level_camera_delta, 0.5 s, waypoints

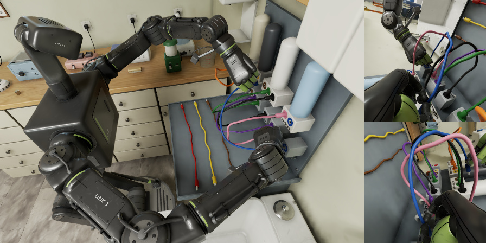R 242 545 383, 57 79 21, -12 -17 98, 0, tips 17 35 107, 19 51 108, 7 45 63, -11 43 55, -22 42 50. L 191 421 552, 60 78 19, -11 -15 98, 0, tips 17 -35 107, 19 -50 109, 6 -45 63, -10 -43 56, -22 -42 51. Base. Camera 676, -7 72 69, 100 9 0

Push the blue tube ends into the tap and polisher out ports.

R523502496502503485500t502517490i503484489m500500500r500500500l501500500 L499499499t503479487i504519485m500500500r500500500l500500500 B500500499
